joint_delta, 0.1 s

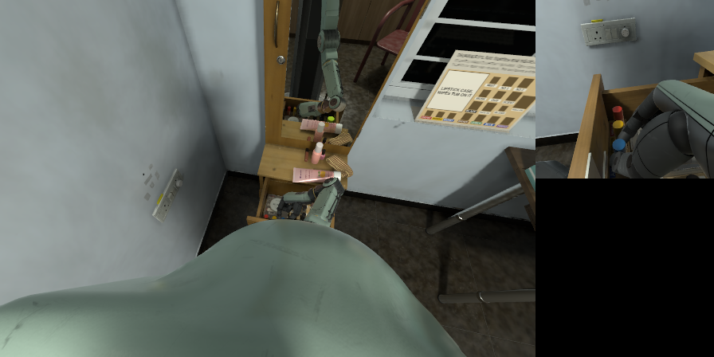R joints 16 24 45 40 -103 -77, 446 31 77, -61 21 -76, 32 95 1, 5, tips 20 39 148, 21 73 150, 8 54 78, -13 51 69. Torso joints 591. Base. Camera 96 17 1005, 50 13 -86, 25 -97 0

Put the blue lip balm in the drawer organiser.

R500501497499502498495t501505499i501495499m500500500r500500500 B500500500
